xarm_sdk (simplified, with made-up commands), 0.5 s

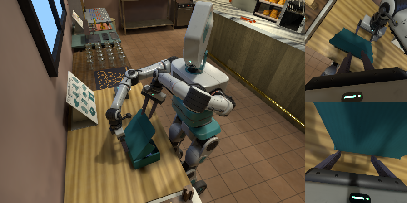R 527 -26 75, -12 0 -99, 4 100 -1, 122. L 374 7 282, 31 -1 -95, 53 -83 18, 38. Base. Camera 681 703 1008, -34 -69 -64, -90 44 0
right.set_servo_cartesian([527.2, -25.7, 75.3, -179.7, -6.9, 177.7])
right.set_gripper_position(810)
left.set_servo_cartesian([373.8, 7.1, 282.3, 169.1, -14.6, 35.4])
left.set_gripper_position(254)
base.move(0.0, 0.0, 0.0)

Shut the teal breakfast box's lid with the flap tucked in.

right.set_servo_cartesian([525.8, -25.7, 75.3, -179.7, -6.9, 178.2])
left.set_servo_cartesian([362.4, 7.3, 255.3, 169.1, -14.6, 35.9])
